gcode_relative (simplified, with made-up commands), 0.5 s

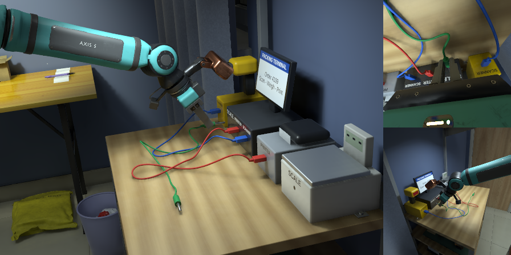R 828 121 874, 52 -2 -86, 4 100 0, 13. Camera 500 -1044 1338, 22 90 -37, 96 -27 -9

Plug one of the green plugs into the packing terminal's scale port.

G91 G1 X14.7 Y-0.5 Z-0.6 A0.1 B-0.4 C0.5 S0.0
